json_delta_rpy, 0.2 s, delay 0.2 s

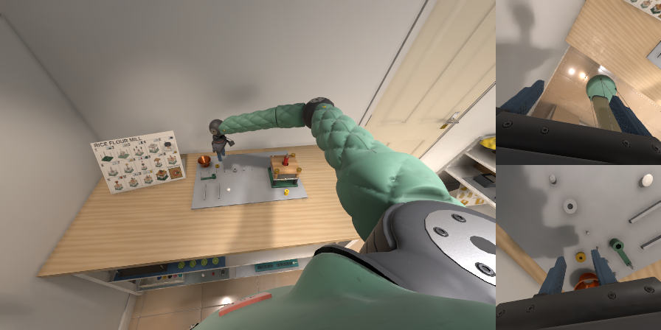R 893 -227 119, -1 0 -100, -76 65 0, 43. L 589 557 632, 0 0 -100, 0 -100 0, 110. Base. Head -26 45. Camera 138 -33 811, 63 -32 -71, -44 -90 1

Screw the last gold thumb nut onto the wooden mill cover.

{"right": {"position": {"x": 4.9, "y": 5.8, "z": -4.1}, "rotation": {"roll": -0.3, "pitch": 0.1, "yaw": 1.0}}}
